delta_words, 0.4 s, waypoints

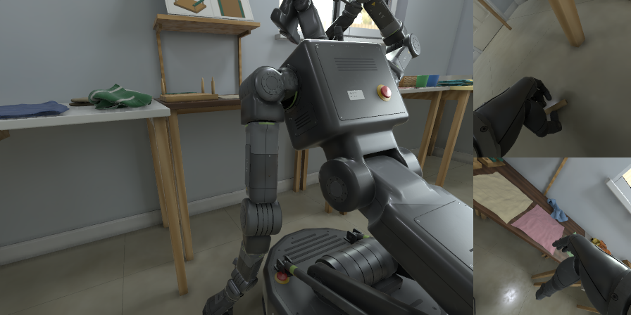R 404 -106 1033, 0 100 0, -41 0 91, 96, tips 15 -12 123, 21 106 124, 4 106 125, -13 107 122, -28 104 102. L -89 821 588, 5 100 1, 100 -5 9, 15, tips 17 -25 106, 17 -67 107, 6 -43 74, -10 -40 66, -21 -39 59. Base. Camera 848, -1 32 95, 100 3 0

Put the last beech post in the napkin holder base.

R right 0 tipaway 0t500500500 L left 1 down 3 tipaway 0 close 1t500500500i499499501m500500500r500500499l499500500 B500500500
